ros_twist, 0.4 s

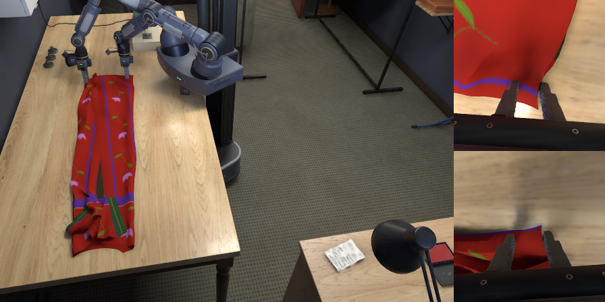R 509 -401 818, 12 16 -98, -49 -85 -20, 41. L 308 -293 818, 13 18 -97, -48 -85 -22, 30. Base. Camera 1038 1390 1980, -48 -52 -71, -76 65 4

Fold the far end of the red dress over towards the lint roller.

right_twist: {linear: {x: -0.003, y: -0.002, z: 0.000}, angular: {x: 0.01, y: -0.02, z: 0.01}}
right_gripper: {position: 0.031}
left_twist: {linear: {x: -0.001, y: -0.002, z: 0.002}, angular: {x: 0.00, y: 0.01, z: 0.00}}
left_gripper: {position: 0.020}
cmd_vel: {linear: {x: 0.000, y: 0.000}, angular: {z: -0.006}}
